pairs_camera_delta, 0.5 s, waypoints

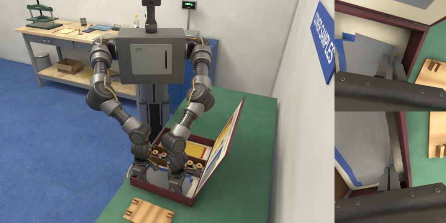R -116 334 1161, 0 83 56, -39 51 -76, 2. L 56 376 1100, 8 85 53, -40 51 -76, 14. Base. Camera 1752, 0 -83 -56

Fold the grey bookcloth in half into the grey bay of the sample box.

R: position x=-1 y=+1 z=+1 rotation rx=+0.0 ry=+0.0 rz=+0.1 grip=+2 | L: position x=-2 y=-10 z=-6 rotation rx=+0.3 ry=+0.2 rz=-0.2 grip=+1 | base forward=+0 left=+0 turn_left=+0.0
